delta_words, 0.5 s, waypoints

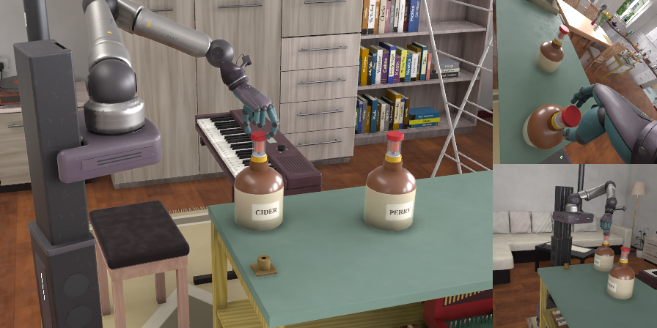R 35 656 1804, 0 100 0, 88 0 -48, 52, tips 15 13 124, 24 80 125, 6 80 125, -10 41 62, -22 40 56. Base. Camera 927, 0 38 92, 100 0 0

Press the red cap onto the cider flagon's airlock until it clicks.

R left 23 up 48 away 13 close 1t500500500i500500500m500500500r500500503l501500503 B500500500
